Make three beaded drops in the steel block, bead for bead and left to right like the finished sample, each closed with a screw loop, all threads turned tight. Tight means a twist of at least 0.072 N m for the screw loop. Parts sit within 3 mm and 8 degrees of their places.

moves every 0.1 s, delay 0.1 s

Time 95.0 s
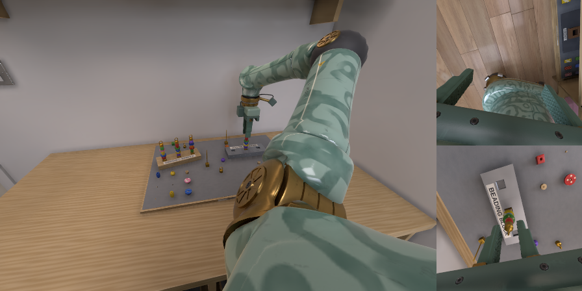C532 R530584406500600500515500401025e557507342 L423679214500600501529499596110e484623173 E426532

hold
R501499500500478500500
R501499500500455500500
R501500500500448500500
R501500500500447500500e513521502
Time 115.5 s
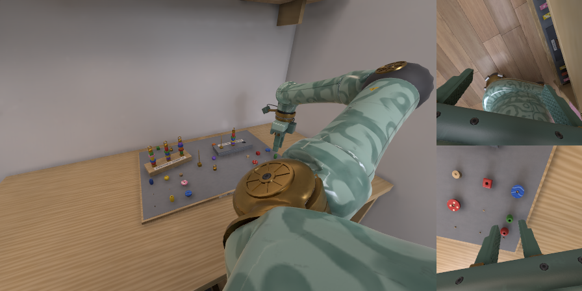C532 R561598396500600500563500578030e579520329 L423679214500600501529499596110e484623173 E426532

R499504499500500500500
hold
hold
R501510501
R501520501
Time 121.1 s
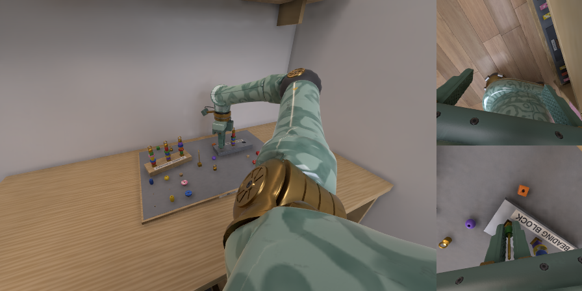C532 R504600409500600500533500594012e549525355 L424679214500600501529499596110e484623173 E426532

hold
hold
hold
R500500500500500500514
hold
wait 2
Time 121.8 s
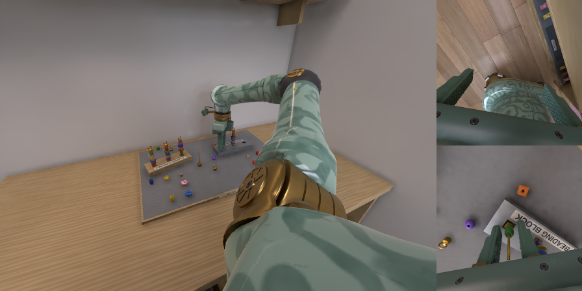C532 R504600409500600500533500594026e549525355 L424679214500600501529499596110e484623173 E426532

R500497499
R501485499
R502471499
R505461496e507487493
R512458492500500500512e512483489
R524468484
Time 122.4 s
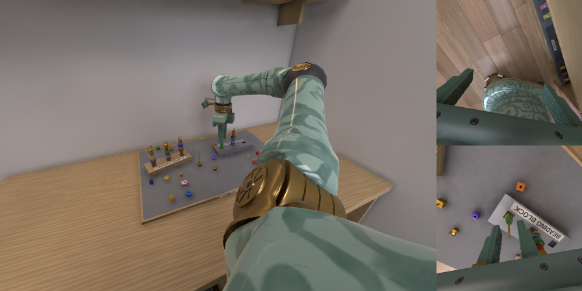C532 R507584407500600500533500594027e553519351 L424679214500600501529499596110e484623173 E426532

R535481476
R540491473
R541499472
R541507472
R538514474499500499500
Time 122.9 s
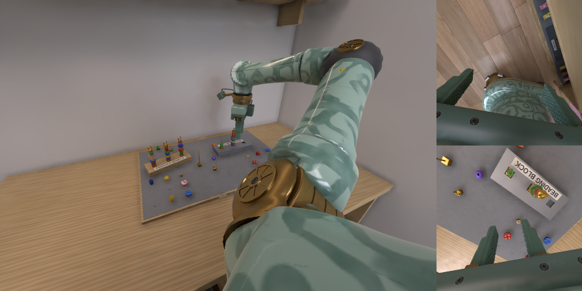C532 R525580394500600501533499594038e569510335 L423679214500600501529499596110e484623173 E426532

R530526479
R521536486e516515492
R511535493
R504528497
R501515499500500500500
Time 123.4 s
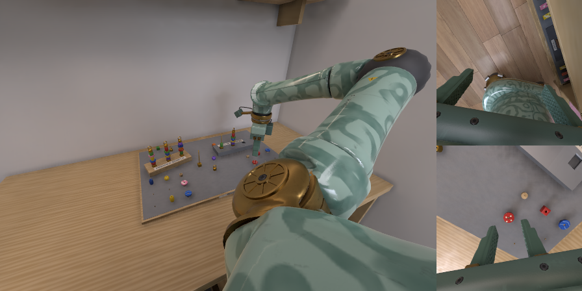C532 R537595386500600500533500594038e576516330 L423679214500600501529499596110e483623173 E426532

R500504499
hold
hold
R500509500
R501518500
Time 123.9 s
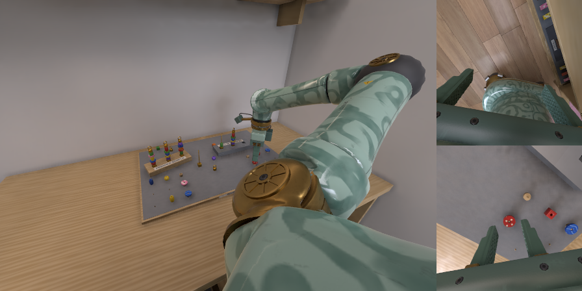C532 R537598386500600500533500594038e576517331 L423679214500600501529499596110e484623173 E426532

R500517501
R500511500
R500505499
hold
R500500500
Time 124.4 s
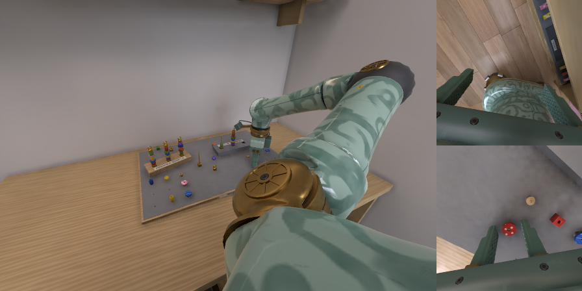C532 R537605386500600500533500594038e576519333 L423679214500600501529499596110e484623173 E426532

R500500500500500500462
hold
hold
hold
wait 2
R501485500
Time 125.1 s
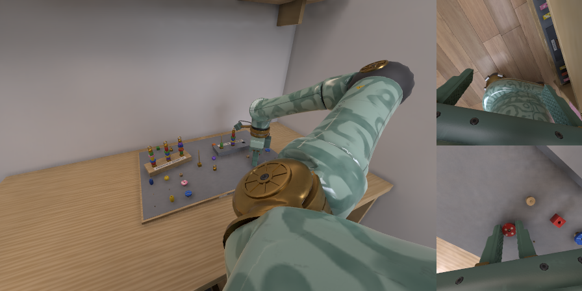C532 R537605386500600500533500594021e576519333 L423679214500600501529499596110e484623173 E426532

R500469501e502490492
R495458502e498486493
R489454506e492483498
R480459514e485486508
R471466520
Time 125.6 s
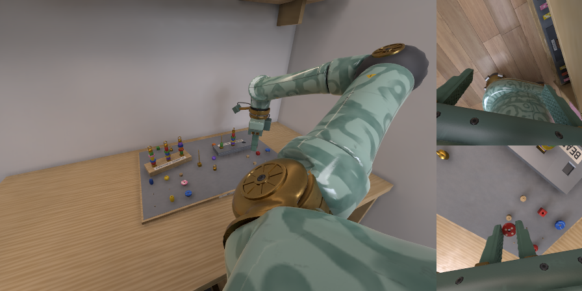C532 R531582391500600500533500594021e573511332 L423679214500600501529499596110e484623174 E426532

R463479525
R459490527
R458497528
R459499527
R465500523
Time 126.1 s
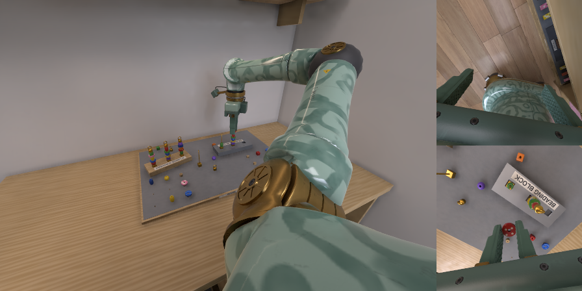C532 R509578405501600499533501594021e555514347 L423679214500600500529500596110e484623173 E426532

R474501518
R486501510
hold
hold
hold
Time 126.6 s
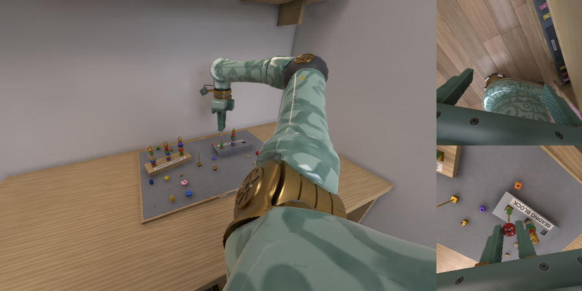C532 R504578409500600500533500594021e549517352 L423679214500600501529499596110e484623173 E426532

R501511499
R501520499
R500517500
R499509501
R499505500
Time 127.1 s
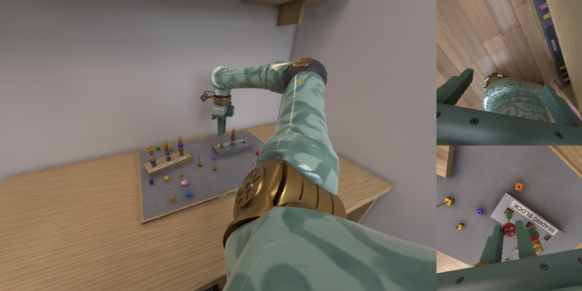C532 R504585409500600500533500594021e549520353 L423679214500600501529499596110e484623173 E426532

R500505499
R501510499
R501515500
R500517500
R500516500
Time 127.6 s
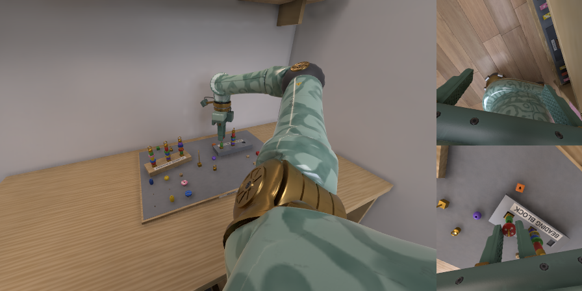C532 R504593409500600500533500594021e549522354 L423679214500600501529499596110e484623173 E426532

R500512499
R500507499
hold
R500500500
hold
hold
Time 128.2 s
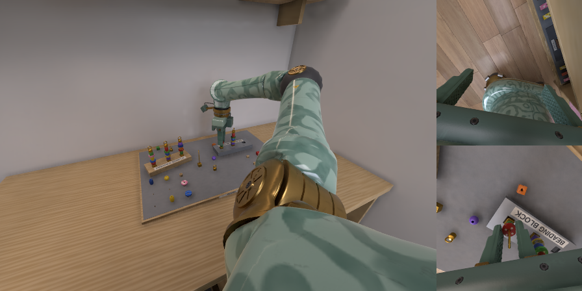C532 R504596409500600500533500594021e549523355 L423679214500600501529499596110e484623173 E426532

R501500500500500500513
hold
hold
hold
R500496499
R500484500
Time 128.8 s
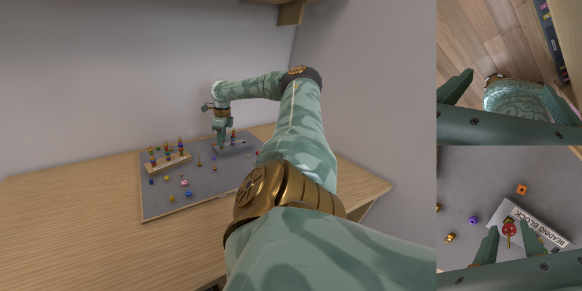C532 R504596409500600500533500594034e549523354 L423679214500600501529499596110e484623173 E426532

R499471501500502500500
R496471505500508500500e496498501
R492479510500514500496
R490489513500517500500
R490496514500518500500
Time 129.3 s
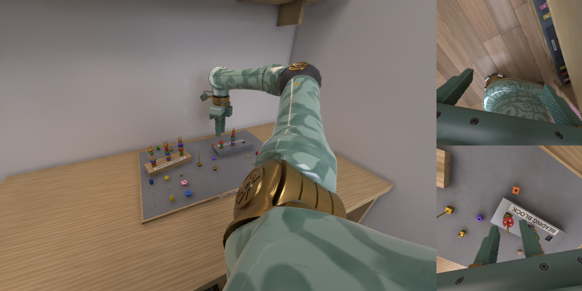C532 R501583413500600500550500587030e545522356 L423679214500600500529499596110e484623173 E426532

R490501513500517500500
R490507513500517500500
R491519512501516500500
R492530511501514500500
R495532507500509501500
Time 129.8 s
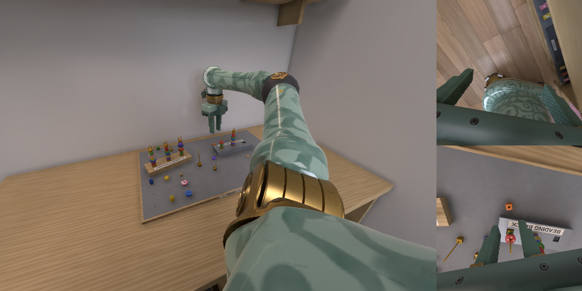C532 R496591420501600500574500567030e537532360 L423679214500600501529499596110e484623173 E426532

R499529502
R500517500501500500500
hold
hold
hold
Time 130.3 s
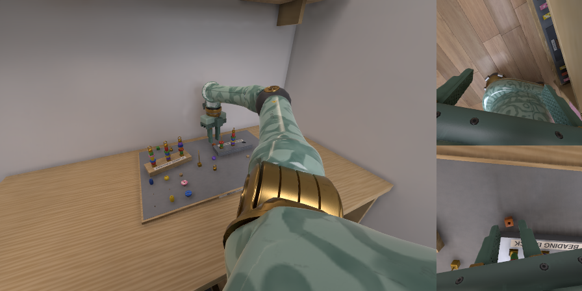C532 R496599420500600500576500565030e537536361 L423679214500600501529499596110e484623173 E426532

R500510500500501500500
R500519500
R500519500500501500500
R501512500
R501506499
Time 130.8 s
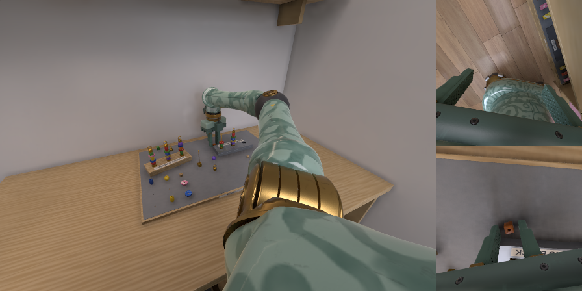C532 R496607420501600500577500564030e536540361 L423679214500600501529499596110e484623173 E426532

R500501500
hold
R500501500500500500470
hold
hold
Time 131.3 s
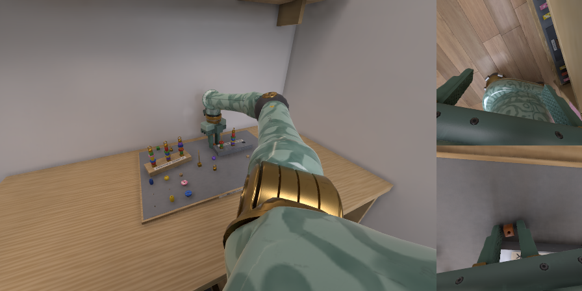C532 R496607420500600500577500564013e536540362 L423679214500600501529499596110e484623174 E426532

hold
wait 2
R500489500
R501475500
R501463498500501500500
R502457497500502500500
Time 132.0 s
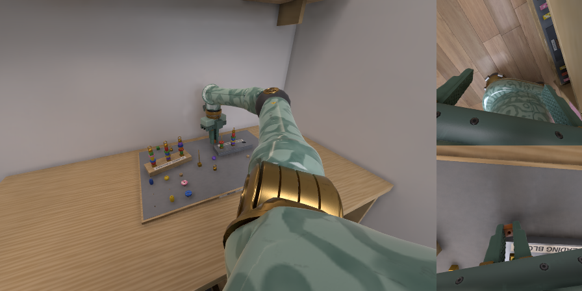C532 R496595420500600500578500563013e537535361 L423679214500600501529499596110e484623173 E426532

R505456494500504500500
R508459489500507500500
R511471484500510500500
R514485481499513500500
R515495480499515500500
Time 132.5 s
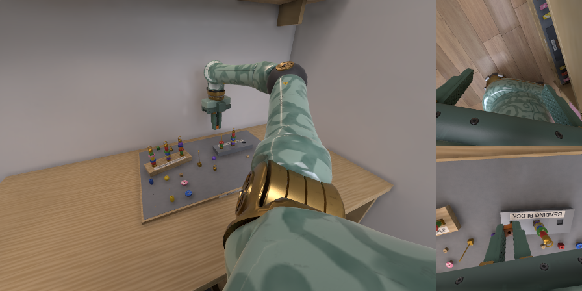C532 R500580414500600501586499551013e543519355 L423679214500600501529499596110e484623174 E426532

R513499482499513500500
R508500489499508500500
R503500496
hold
hold
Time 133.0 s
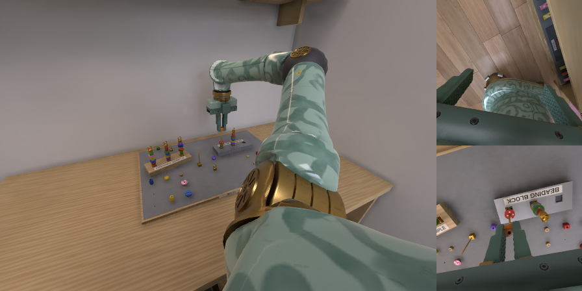C532 R504580409500600500592500539013e547514352 L423679214500600500529499596110e484623173 E426532

R501506499500499500500
R501513499500498500500
R500512501
R500507501
R501504500
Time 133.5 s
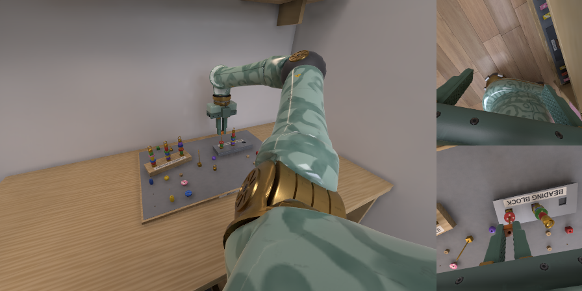C532 R504584409500600499591500541013e547516352 L423679214500600501529499596110e484623173 E426532

R500504499
R500509500
R500514500
R500515500
R500514500
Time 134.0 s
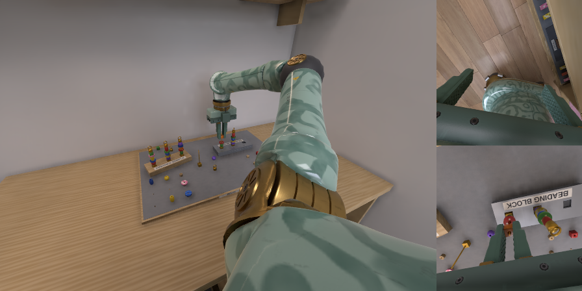C532 R504591409501600499591500541013e547518353 L423679214500600501529499596110e484623173 E426532

R500511500
R500507499
hold
hold
hold
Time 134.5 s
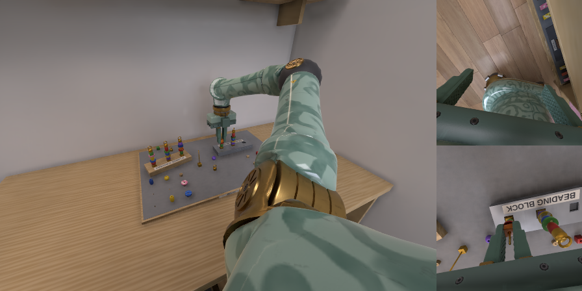C532 R504594409500600500591500541013e547520354 L423679214500600501529499596110e484623173 E426532

hold
R501500500500500501513
hold
hold
hold
R500492500
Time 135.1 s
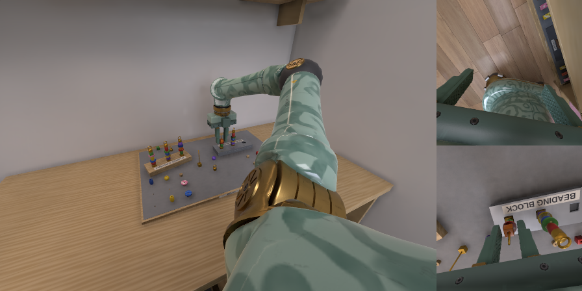C532 R504594409500600500591501541026e547520354 L423679214500600501529499596110e484623173 E426532

R500477500
R498466494
R493464482
R488473469500500499512
R483487458
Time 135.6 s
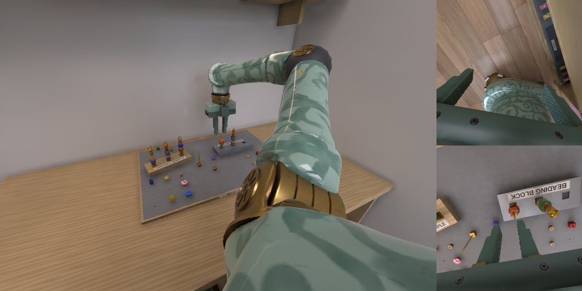C532 R500578399500600500591500541038e549510349 L423679214500600500529499596110e484623174 E426532

R480497452500500500500
R479500450
R480500450
R479500450e499488492
R479500450e497490494
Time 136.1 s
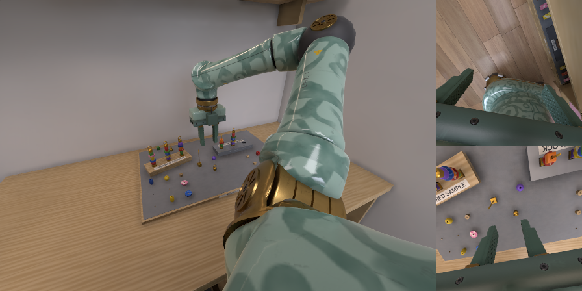C532 R488578372500600501591499541038e550501342 L423679214500600500529499596110e484623174 E426532

R479500450
R479503450
R479507451
R482517458
R488533471
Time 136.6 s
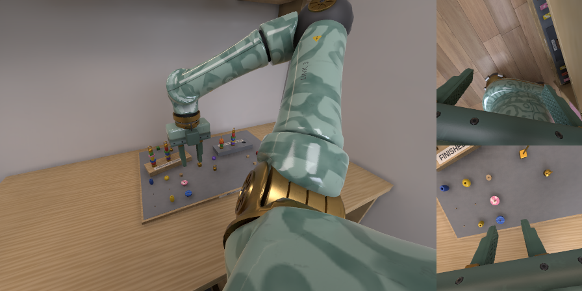C532 R477584348501600501591499540038e542495341 L423679214500600501529499596110e484623174 E426532

R493541484e482516520
R497537493e487519519
R499526497e493515513
R500511499
hold
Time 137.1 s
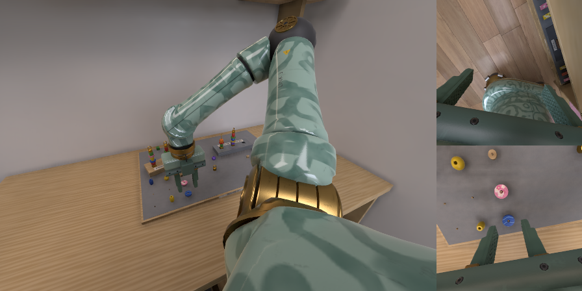C532 R476598345500600500591500540038e536502349 L423679214500600501529499596110e484623173 E426532

hold
hold
R499510501
R499518501
R499517501
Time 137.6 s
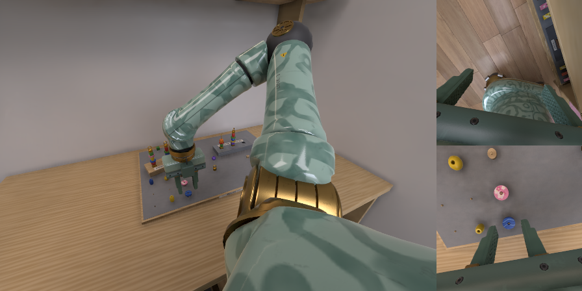C532 R476602345500600500591500540038e534504351 L423679214500600501529499596110e484623173 E426532

R500512500
R501506499
hold
hold
R500499500501500500462
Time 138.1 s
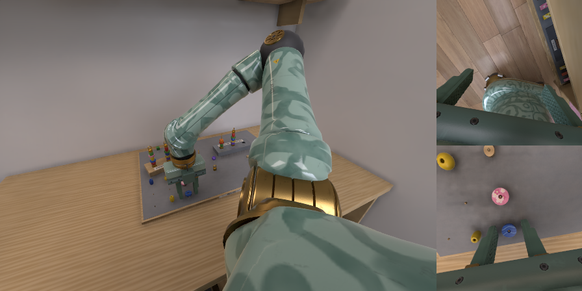C532 R476606345500600500591500540038e533507352 L423679214500600501529499596110e484623173 E426532

hold
R500500500500500500500
hold
hold
hold
R501486500
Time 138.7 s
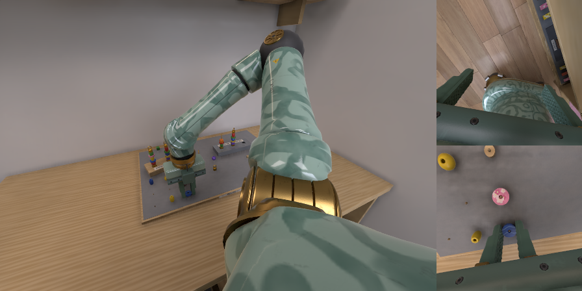C532 R475606345500600500591500540021e533506352 L423679214500600501529499596110e484623173 E426532

R501471501
R503460504
R505456510
R509460519
R513467529e522496488
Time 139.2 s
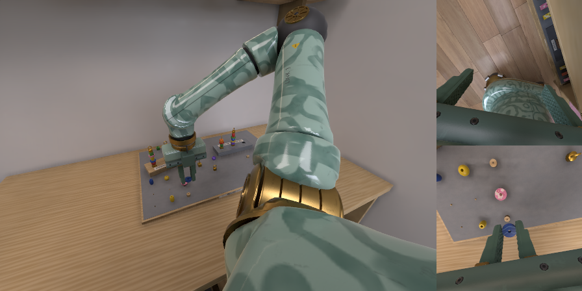C532 R477587349500600501591500540021e542496343 L423679214500600501529499596110e484623174 E426532

R516477537
R518486542
R520494544
R520499545
R520500546
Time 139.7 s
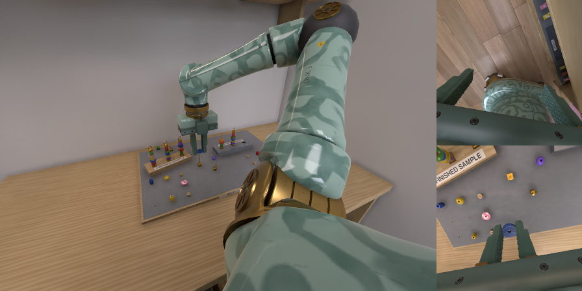C532 R487578370499600500591501541021e550500342 L423679214500600501529499596110e484623173 E426532

R520500545
R520500545
R520501545
R519501545
R518501542
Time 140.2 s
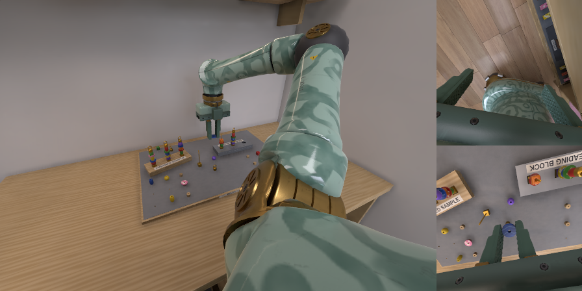C532 R498578397500600500591501541021e549507347 L423679214500600501529499596110e484623173 E426532

R516501535
R512500527
R507500515
hold
R500501500500500500500
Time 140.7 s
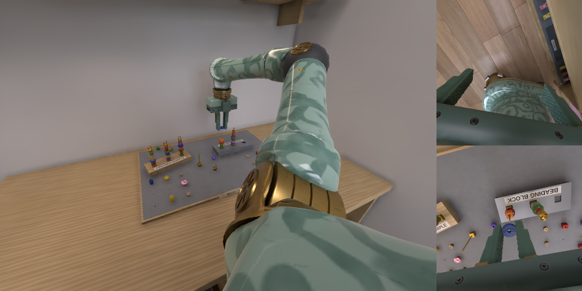C532 R504578409500600500591500541021e547512351 L423679214500600501529499596110e484623173 E426532

hold
R500500500
R500501500
R501510499
R501519498
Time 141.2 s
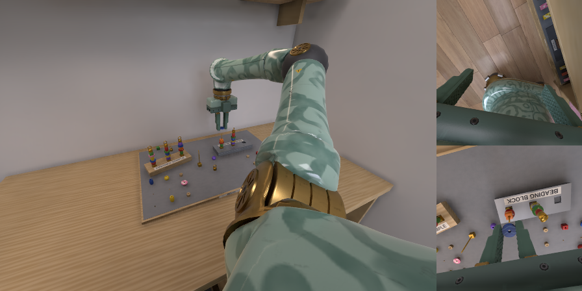C532 R504579409500600500591500541021e547513351 L423679214500600501529499596110e484623174 E426532

R500516500
R500509502
R500505501
R500505499
R500509499
